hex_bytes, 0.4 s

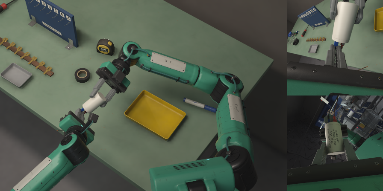R -138 1319 883, -49 7 -87, 65 69 -31, 39. L -202 1351 845, -4 45 89, 66 68 -32, 4. Camera 2427, 1 83 56, 100 -1 0

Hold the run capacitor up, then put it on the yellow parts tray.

800800800800800800BC0800800800800800800DAC
